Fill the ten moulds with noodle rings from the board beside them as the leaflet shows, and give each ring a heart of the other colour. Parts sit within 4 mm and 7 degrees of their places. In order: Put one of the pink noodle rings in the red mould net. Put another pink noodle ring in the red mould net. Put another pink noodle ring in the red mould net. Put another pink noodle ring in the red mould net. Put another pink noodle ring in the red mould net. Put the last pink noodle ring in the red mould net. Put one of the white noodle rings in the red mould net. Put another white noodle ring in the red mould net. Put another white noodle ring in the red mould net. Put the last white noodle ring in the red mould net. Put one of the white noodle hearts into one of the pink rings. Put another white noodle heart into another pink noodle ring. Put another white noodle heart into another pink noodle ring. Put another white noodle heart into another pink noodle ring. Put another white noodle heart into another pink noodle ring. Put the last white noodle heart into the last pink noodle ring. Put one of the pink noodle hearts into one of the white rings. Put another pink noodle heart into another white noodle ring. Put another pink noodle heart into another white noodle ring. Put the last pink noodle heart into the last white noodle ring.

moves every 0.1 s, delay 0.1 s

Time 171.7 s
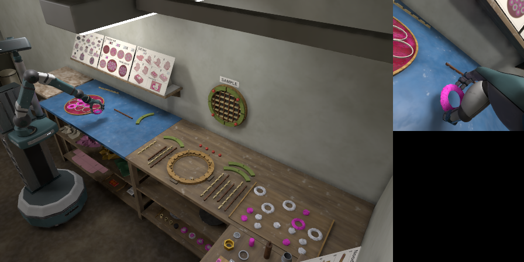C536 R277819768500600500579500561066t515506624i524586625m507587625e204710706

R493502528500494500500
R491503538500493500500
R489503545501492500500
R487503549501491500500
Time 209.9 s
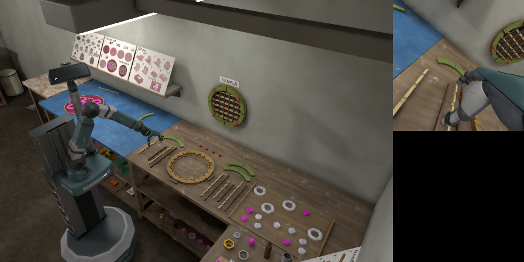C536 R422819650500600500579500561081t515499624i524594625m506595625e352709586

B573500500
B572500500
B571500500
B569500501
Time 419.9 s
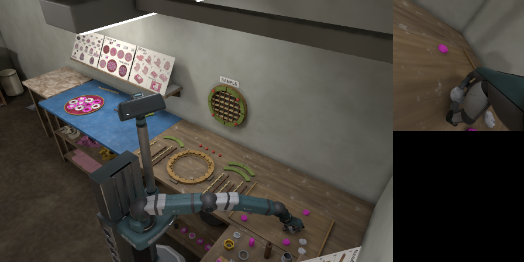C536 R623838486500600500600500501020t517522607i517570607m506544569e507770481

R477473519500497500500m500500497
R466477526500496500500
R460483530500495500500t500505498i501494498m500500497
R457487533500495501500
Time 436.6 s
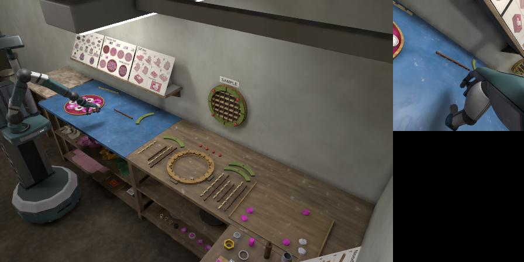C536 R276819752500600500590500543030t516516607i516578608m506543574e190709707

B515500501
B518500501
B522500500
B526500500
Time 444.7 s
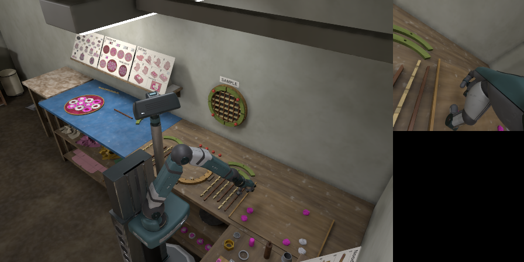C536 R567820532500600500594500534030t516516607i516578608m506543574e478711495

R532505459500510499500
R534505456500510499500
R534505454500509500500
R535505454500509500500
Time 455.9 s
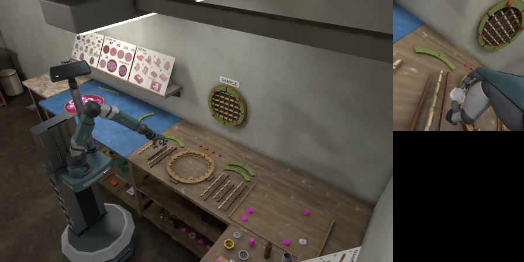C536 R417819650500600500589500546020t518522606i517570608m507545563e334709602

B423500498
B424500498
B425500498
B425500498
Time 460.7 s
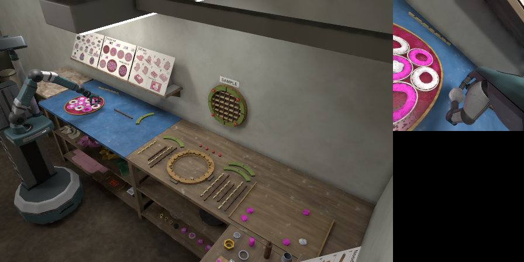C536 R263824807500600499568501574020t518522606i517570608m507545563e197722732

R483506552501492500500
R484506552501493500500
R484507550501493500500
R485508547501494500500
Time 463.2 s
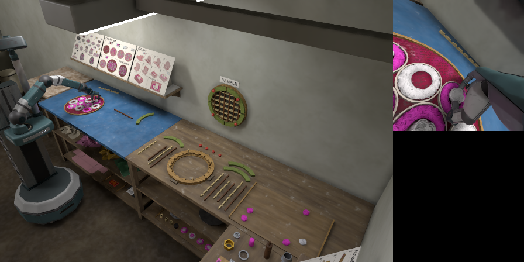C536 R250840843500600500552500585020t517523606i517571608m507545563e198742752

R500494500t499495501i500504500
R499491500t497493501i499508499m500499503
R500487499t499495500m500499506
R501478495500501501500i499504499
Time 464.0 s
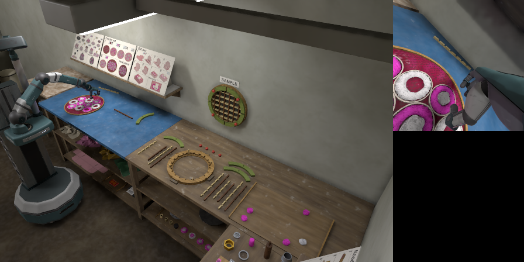C536 R253823833500600501556499583030t516516607i516578608m507543573e195729742

R515485450499507500500
R516493448499508501500m500500501
R517497447499508501500
R517499446499508500500
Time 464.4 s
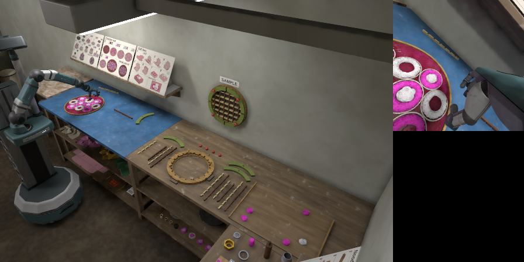C536 R258819814500600501564500576030t516516607i516578608m507543574e195719730

R517499446500509500500
R518500445500510500500
R518500445499509500500
R518500446499509500500
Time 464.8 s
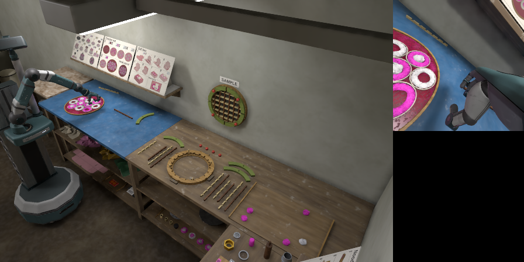C536 R267819789500600501575499566030t516516607i516578608m507543574e194714720

R518500446499510500500
R517500447499510500500
R516500450500510500500
R514500457500509500500
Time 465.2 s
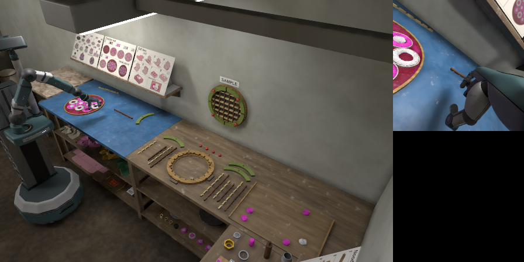C536 R273819770500600500583500555030t516516607i516578608m507543574e194710711

R511500465499507500500
R508500475499505500500
R506500483499503500500
hold
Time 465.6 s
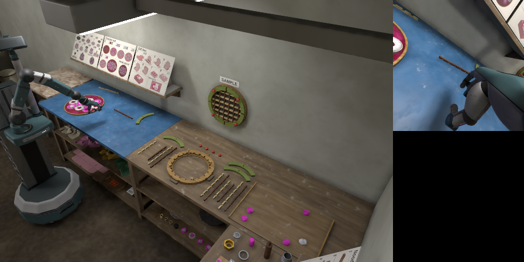C536 R278819756500600500588500547030t516516607i516578608m507543574e194709708

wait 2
R500500499
R500500499
R500500499
R501500499
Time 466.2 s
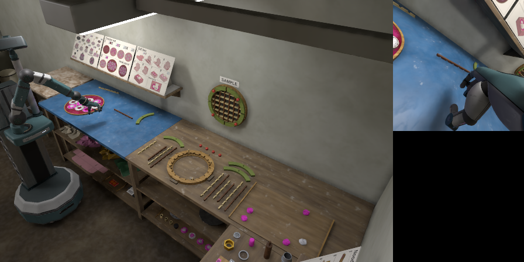C536 R278819756500600500588500547030t516516607i516578608m507543574e194709707

hold
hold
hold
hold
B503500500
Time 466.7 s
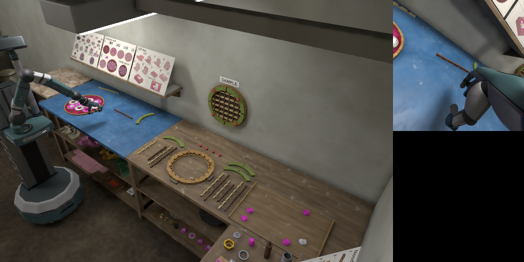C536 R278819755500600500588500547030t516516607i516578608m507543574e194709707

B507500500
R500500499 B512500500
B516500500
B519500500
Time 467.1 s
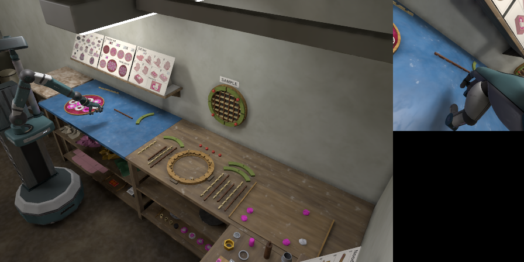C536 R282819752500600500588500547030t516516607i516578608m507543574e198709705

B523500501
B527500501
B530500501
B534500501
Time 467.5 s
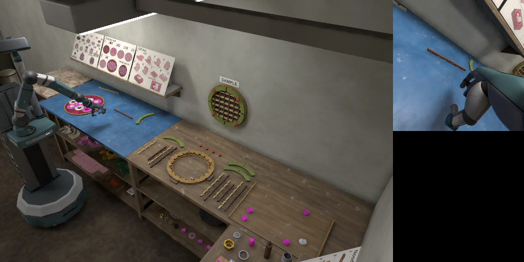C536 R290819746500600500588500547030t516516607i516578608m507543574e207709698

B537500501
B541500500
B544500500
B547500501
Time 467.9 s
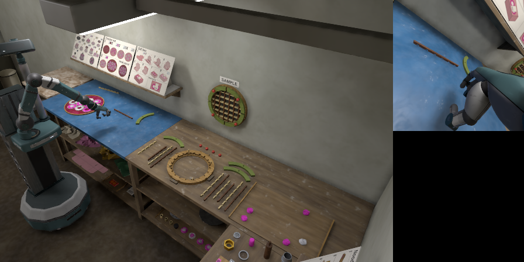C536 R306819734500600500588500547030t516516607i516578608m507543574e221709687

B550500501
B553500501
B556500501
B559500502
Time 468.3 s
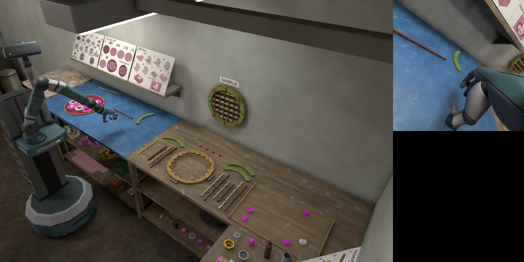C536 R322819722500600500588500547030t516516607i516578608m507543574e239709673

B561500502
B563500501
B565500501
B567500501
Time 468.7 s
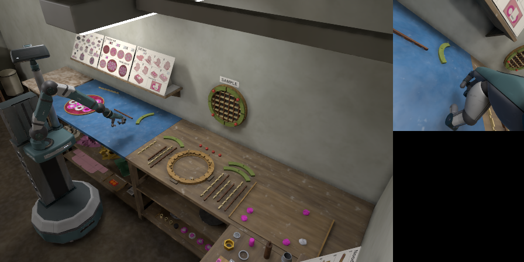C536 R346819703500600500588500548030t516516607i516578608m507543574e260709657

B570500502
B571500502
B572500501
B573500501
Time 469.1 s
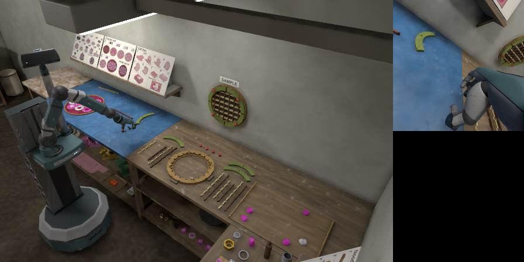C536 R368819687500600500588500548030t516516607i516578608m507543574e285709638

B574500502
B575500502
B576500501
B576500501
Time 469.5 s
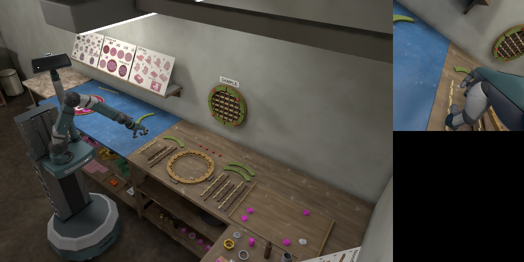C536 R397819666500600500588500548030t516516607i516578608m507543574e311709619

B576500502
B576500502
B576500502
B576500501
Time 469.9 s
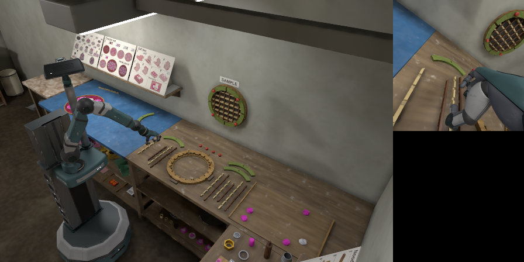C536 R420819649500600500587500549030t516516607i516578608m507543574e337709599

B575500501
B574500502
B573500502
B572500502
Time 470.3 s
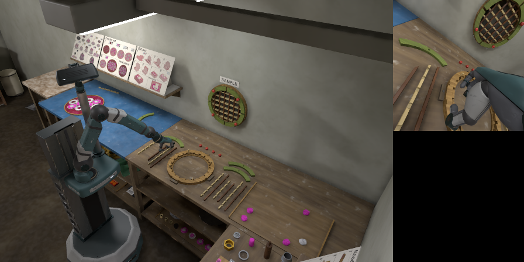C536 R449819628500600500587500549030t516516607i516578608m507543574e363709580

B571500501
B569500501
B567500501
B565500501
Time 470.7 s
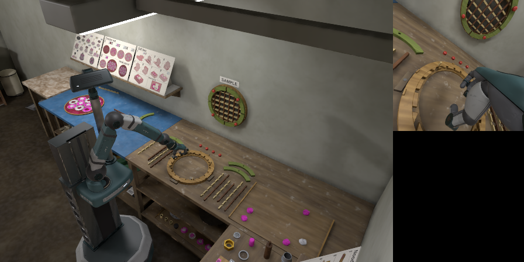C536 R470819613500600500587500549030t516516607i516578608m507543574e388709562

B563500501
B561500502
B559501502
B556500501
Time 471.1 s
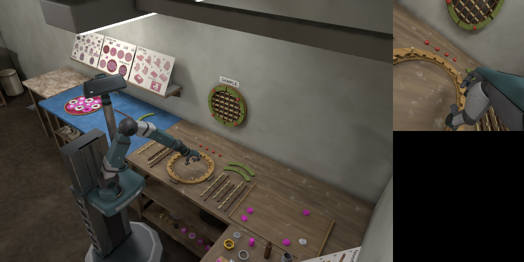C536 R491819598500600500587500550030t516516607i516578608m507543574e409709547

B553500499
B550500500
B547500501
B544500501
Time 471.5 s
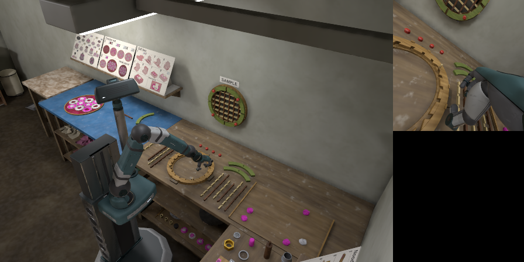C536 R509819585500600500587500550030t516516607i516578608m507543574e427709534

B541500501
B537500501
B534500501
B530500501
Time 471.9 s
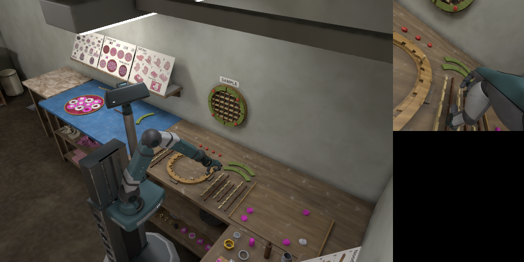C536 R522819575500600500587500550030t516516607i516578608m507543574e440709524

B527500500
B523500500
B519500500
B515500500
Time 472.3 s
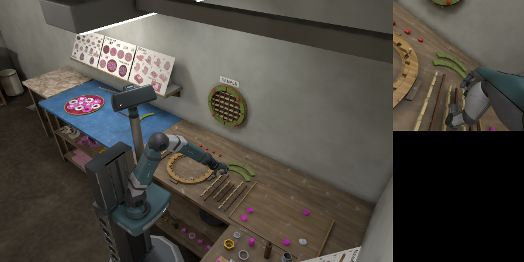C536 R531819569500600500586500550030t516516607i516578608m507543574e449709518

B511500500
B508500500
hold
hold
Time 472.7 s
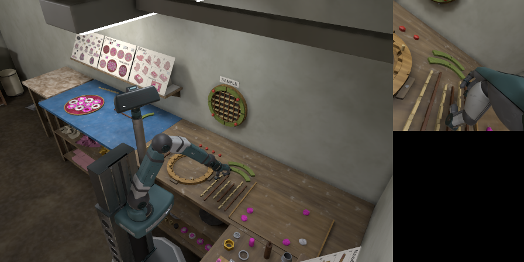C536 R533819567500600500586500550030t516516607i516578608m507543574e452709516

hold
B500500498
B500500486
B500500471
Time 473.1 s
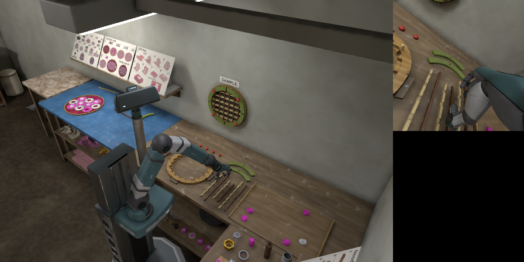C536 R534819566500600500587500549030t516516607i516578608m507543574e452709515

R500500499 B500500462
B500500468
B501500484
B509500497
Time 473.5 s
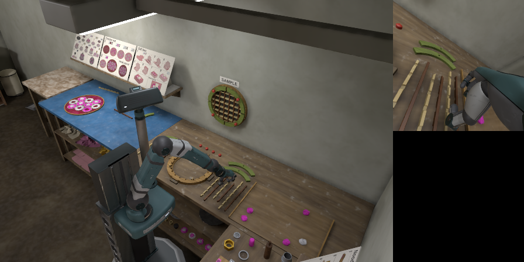C536 R539819554500600500591500541030t516516607i516578608m507543574e453709511

B522500501
B537500501
R501500499 B549500500
B555500500
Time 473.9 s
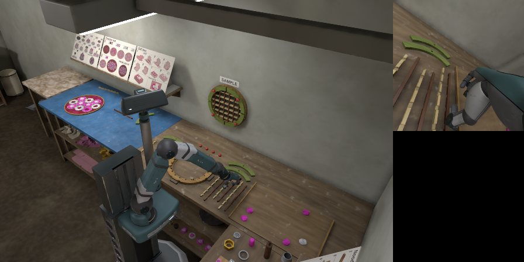C536 R550819544500600500591500541030t516516607i516578608m507543574e464709502

B555500500
B550500500
B541500500
B528500500
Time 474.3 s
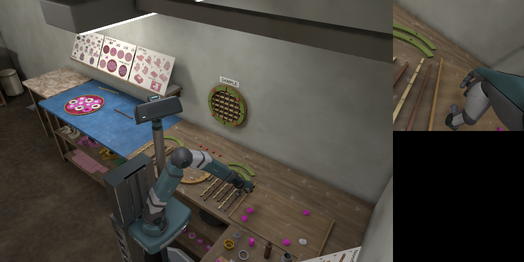C536 R566819530500600500591500541030t516516607i516578608m507543574e480709487

hold
hold
hold
hold
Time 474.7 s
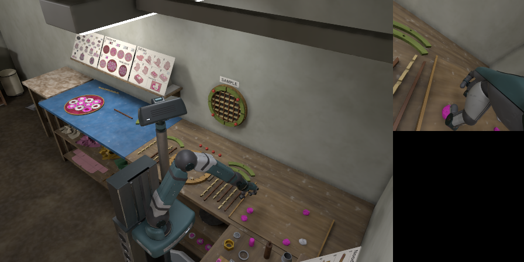C536 R568819528500600500591500541030t516516607i516578608m507543574e482709485

hold
hold
R504500496500501500500
R510501491500503500500
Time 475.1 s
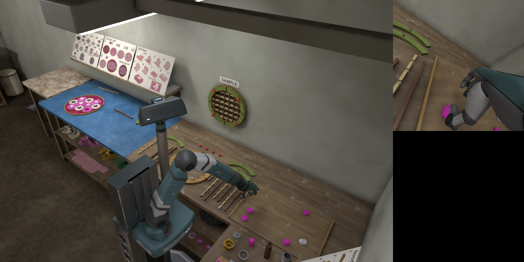C536 R569819528500600500591500541030t516516607i516578608m507543574e482710485

R517503484500505500500
R524504477500506500500
R532505469500508500500
R538506464500509500500
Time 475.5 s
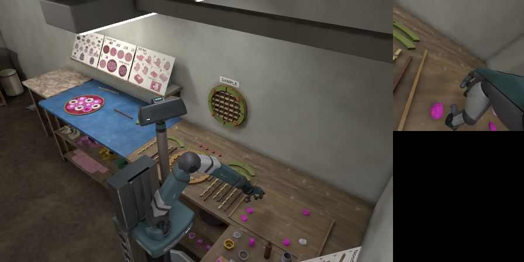C536 R579820519500600500595500532030t516516607i516578608m507543574e488712484

R541506462500509500500
R541506461500509499500
R541505460500508499500
R541505460500508499500
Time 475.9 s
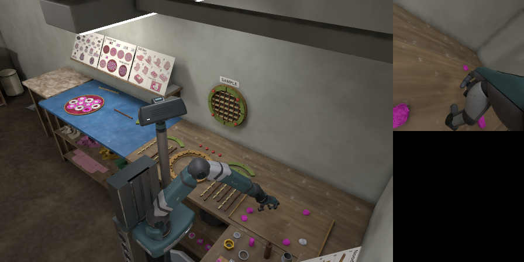C536 R597823503499600500598501519030t516516607i516578608m507543574e499719480

R542506460500508499500
R542506460500507499500
R541506460500507499500
R540507460500507499500
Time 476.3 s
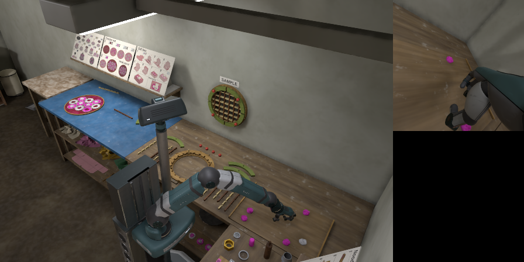C536 R615826487500600500600500508030t516516607i516578608m507543574e510730475

R539508462500506500500
R537509464500505499500
R532509469500504499500
R525509476500503499500
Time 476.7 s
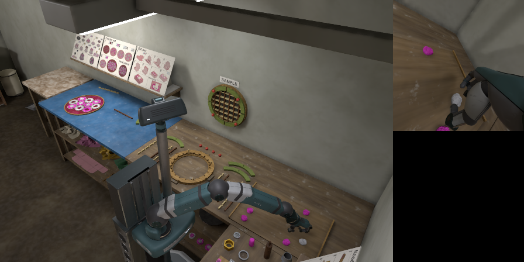C536 R633830472499600500600501499030t516516607i516578608m507543574e520744469

R516509484500502499500
R508508491
R503504496
R501501498
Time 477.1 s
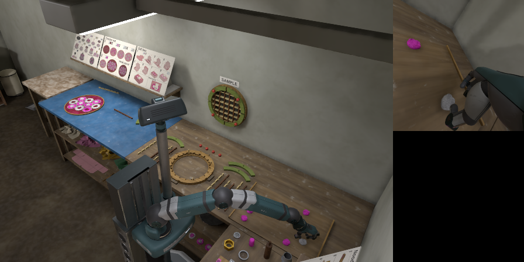C536 R636833468500600500600500498030t516516607i516578608m507543574e524751467

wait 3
R500500500500500500500
R499505501
R496513501
R495519501
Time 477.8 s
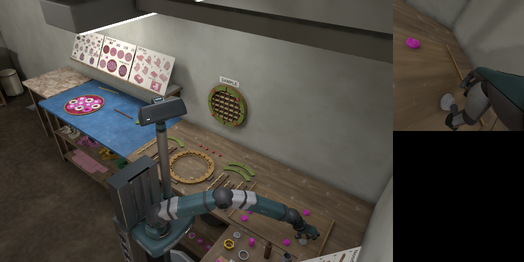C536 R636834468500600500600500498030t516516607i516578608m507543574e524751467

R496520501
R498516501
R499510500
R499505500
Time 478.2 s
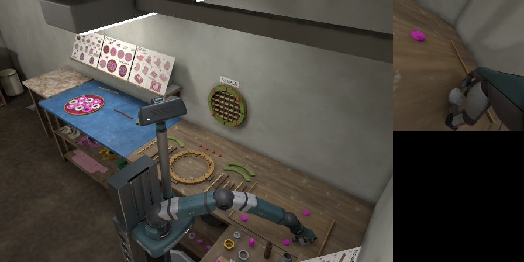C536 R634842469500600500600500498030t516516607i516578608m507543574e525754467

R500502500
hold
hold
hold
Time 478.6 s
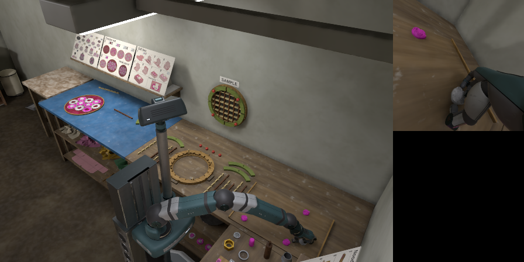C536 R634843469500600500600500498030t516516607i516578608m507543574e525754467

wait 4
R500500501t501505500i501495500
hold
Ri500495500
Rt500503500i500495500
Rt499500500i500499500
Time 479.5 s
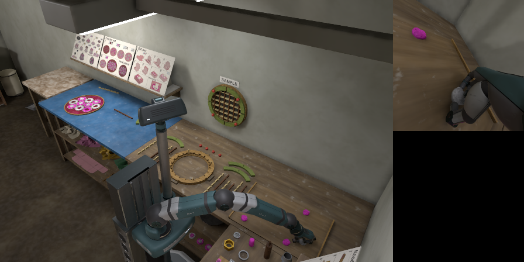C536 R634843469500600500600500498023t517521607i517573608m507543574e525754468

Rt499500499i500498499m500500499
Rt500502498i501497498m500500497
Rt501504498i501496498
R499496500t501505499i501494499m500500497
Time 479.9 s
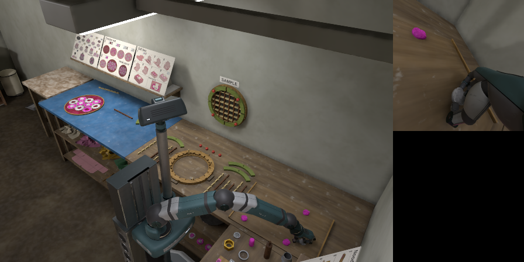C536 R634843469500600500600500498021t516521606i517571607m507543572e525754468

R499491500m500500497
R497483502t500505499m500500497
R493476507500499500500t500506499i500494499m500500497
R484472516500497500500i501494498m500500497
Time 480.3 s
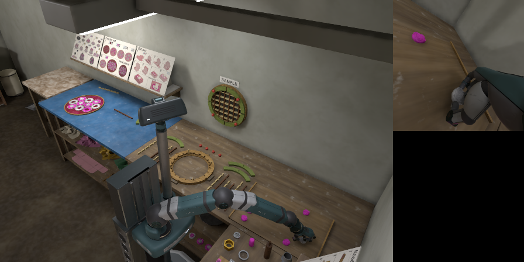C536 R632834471500600500600500499020t517522606i517570608m507543568e523749468

R473474526500496500500m500500497
R466480534500495500500m500500497
R462485537500494501500
R461489538500493501500m500501498
